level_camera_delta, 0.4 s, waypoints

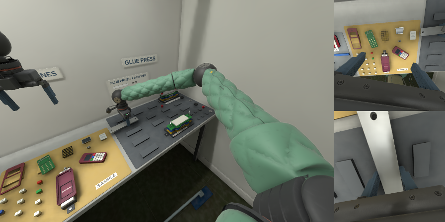R -283 534 595, 0 100 0, -67 0 74, 47. L -508 233 366, 0 100 0, 92 0 38, 110. Base. Camera 555, 0 59 81, 100 -1 0

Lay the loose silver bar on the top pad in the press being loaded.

R503481499500500500491 L500500500500500500500 B500500500
